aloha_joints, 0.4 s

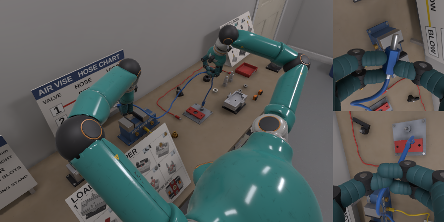R joints 94 107 -47 115 -83 97 41, 432 -422 312, 37 -18 -91, -92 7 -39, 0, tips 0 -4 130, 12 -3 128, -12 8 131. L joints 146 44 -105 88 -69 67 46, 549 -2 303, 41 -8 -91, 83 -37 41, 6, tips 0 14 130, 12 -10 131, -12 -10 131. Torso joints 447. Base. Camera -28 376 884, 50 -55 -67, -74 -67 -1
[2.553, 0.760, -1.828, 1.529, -1.198, 1.171, 0.809, 0.05, 0.000, 0.014, 0.130, 0.012, -0.010, 0.131, -0.012, -0.010, 0.131, 1.643, 1.862, -0.819, 2.003, -1.456, 1.689, 0.708, 0.00, 0.000, -0.004, 0.130, 0.012, -0.003, 0.128, -0.012, 0.008, 0.131, 0.447, 0.000, 0.000, 0.000]

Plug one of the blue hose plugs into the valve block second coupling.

[2.516, 0.910, -1.862, 1.705, -1.326, 1.011, 0.870, 0.00, 0.000, -0.007, 0.115, 0.012, 0.008, 0.120, -0.012, 0.007, 0.120, 1.618, 1.935, -0.815, 2.127, -1.331, 1.667, 1.022, 0.00, 0.000, 0.009, 0.120, 0.012, -0.009, 0.124, -0.012, -0.006, 0.124, 0.447, 0.000, 0.000, 0.000]
